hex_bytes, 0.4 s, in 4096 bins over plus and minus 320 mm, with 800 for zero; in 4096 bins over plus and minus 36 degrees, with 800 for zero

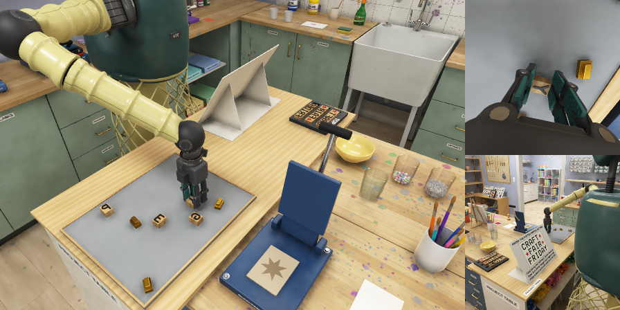R -119 734 720, 0 100 0, 76 0 -65, 33. Base. Camera 770, 0 62 79, 100 0 0

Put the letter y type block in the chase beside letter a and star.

8097FE72F800800800C8A800800800
